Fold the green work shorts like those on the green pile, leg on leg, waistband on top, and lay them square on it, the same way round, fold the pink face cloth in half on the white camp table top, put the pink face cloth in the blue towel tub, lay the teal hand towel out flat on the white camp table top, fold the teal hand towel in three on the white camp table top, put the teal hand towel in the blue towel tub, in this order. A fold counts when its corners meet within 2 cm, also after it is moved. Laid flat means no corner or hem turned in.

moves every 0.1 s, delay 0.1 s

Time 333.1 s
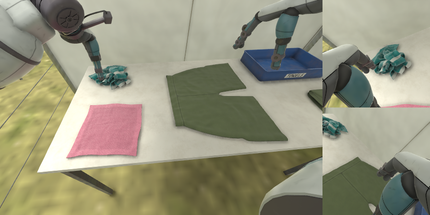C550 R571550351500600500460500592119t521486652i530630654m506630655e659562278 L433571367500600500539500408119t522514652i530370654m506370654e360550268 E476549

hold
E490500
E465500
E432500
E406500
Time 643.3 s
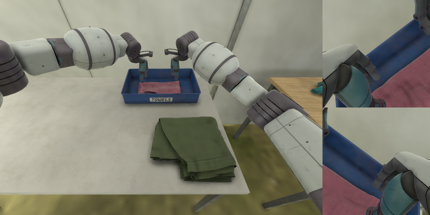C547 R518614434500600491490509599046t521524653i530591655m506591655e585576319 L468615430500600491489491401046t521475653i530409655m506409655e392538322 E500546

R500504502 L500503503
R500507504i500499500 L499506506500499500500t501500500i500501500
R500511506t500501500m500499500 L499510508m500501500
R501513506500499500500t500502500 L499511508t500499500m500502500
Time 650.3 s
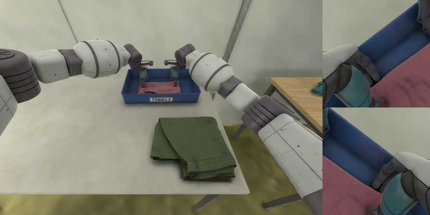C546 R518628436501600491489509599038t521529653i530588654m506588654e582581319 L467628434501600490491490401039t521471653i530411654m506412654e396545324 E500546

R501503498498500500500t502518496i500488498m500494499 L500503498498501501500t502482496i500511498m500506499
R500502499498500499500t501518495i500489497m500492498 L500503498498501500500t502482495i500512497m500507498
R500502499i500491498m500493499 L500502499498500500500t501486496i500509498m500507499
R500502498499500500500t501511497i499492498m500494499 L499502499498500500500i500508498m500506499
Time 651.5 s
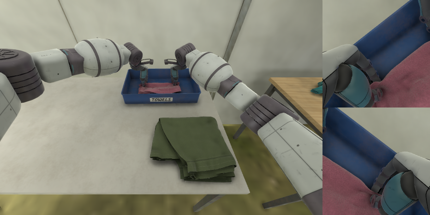C546 R518629434501599485489515598003t523551649i529574653m505575653e581581319 L468628431500598482490482402006t522451650i529426653m506425653e397545324 E500546

R501505497t501512495i500488496m501494498 L498504498498499501500i500511496m500506498
R501505497498500500500t500513495i500487496m500494498 L499504498497500501500t502485495
Ri500486496m500494498 L499504498
R501504498498500499500 L498504498498500500500i500511497
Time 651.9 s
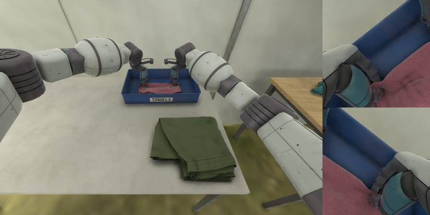C546 R518629433501599483489517598002t524551650i530573653m506573653e581580319 L467628430499598480491480403005t522452650i530426653m506427653e398545325 E500546

R501504498498500499500t500514495m500494498 L498504499498500500500i500512497
Rt500515495i499486495m500494498
Lt502484494i499512496m500506498
Rt500516494 Li499512496
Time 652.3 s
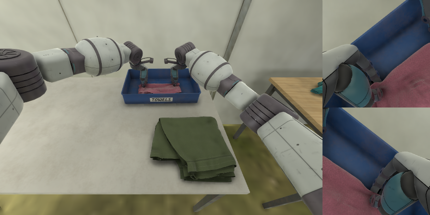C546 R518628432501598482489518598002t524550651i530573654m506572653e581580319 L467628430500598478490478403005t522452651i530427653m506427653e399545325 E500546

Rm501493498
Ri500485495 Lt502483494m501506498
hold
Rt500516494
Rt500517494 Lt502482494i499513496m500506498
Ri499485494m500493497
L498504500
R501500498t500517493i499484494 L498500498t502481493m500507497
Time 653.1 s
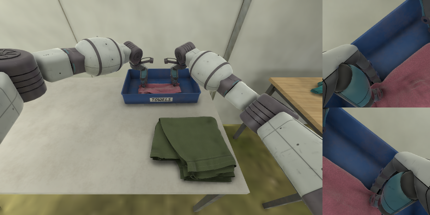C546 R518628432501598482489518598001t524551651i531572654m506571654e581580320 L467628430500598478490478403004t522452651i529428654m506428654e399545325 E500546

R501495495 L498494497501500500500i500514495
R501489492499500500500 L499487496
R501484490 L499482494502501500500m501507498
R501480489 L500479492502501500500
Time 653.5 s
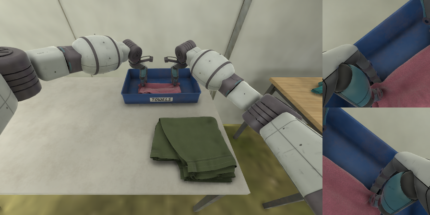C547 R518625429501598481489519598000t524551651i531572654m506570654e583580318 L467624428500598479490479403004t522452652i529427654m506428653e396544323 E500546

R501479488 L500478491502500500500
R501478488501500500500 L499477490502500500500t502480493m500507497e487485495
R501477487502500500500 L499477488e486484493
R502476486t500517493 L499476486502500500500e486484493
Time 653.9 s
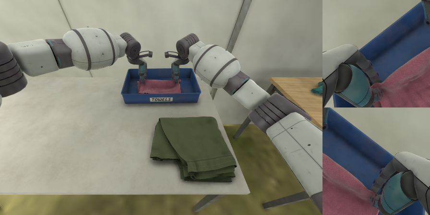C547 R518616424501598482489518598000t524551651i531572654m506570654e588578317 L467615424499598483489483402003t522452652i530427654m506429654e391538321 E500546

R501474486502500501500 L500475485502500500500i500515494m500508497
R501474486502500500500 L500475485502500500500i500516494
R501474486502500500500 L499474485502500500500t502480492
R501472486502500500500 L499473486502500500500
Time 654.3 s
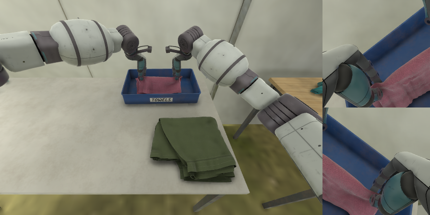C547 R519606418501599486489514598000t524551651i531572655m506570654e593577316 L467605418499599486490486401003t522452652i530427654m505429654e384533318 E500546

R502471486502500500500e514490498 L499472486502500500500e487484491
R502471486502500500500 L499472486502500500500e488483491
R502473485503500500500 L499474485502500500500e488486491
R502476485 L499477485502500500500e488489491
